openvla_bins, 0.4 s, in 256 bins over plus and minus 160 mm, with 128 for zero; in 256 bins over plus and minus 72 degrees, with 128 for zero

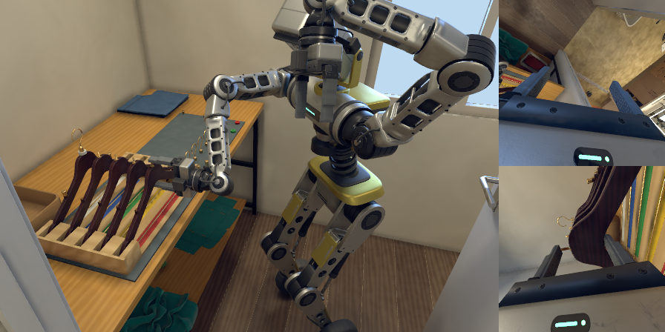R -278 18 1046, -96 -16 24, 0 82 57, 78. L 120 -99 670, -4 98 19, 24 19 -95, 110. Base. Camera 1166, 0 -83 -56

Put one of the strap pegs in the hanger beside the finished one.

129 128 129 128 128 128 218 128 128 128 128 128 128 255 128 128 128
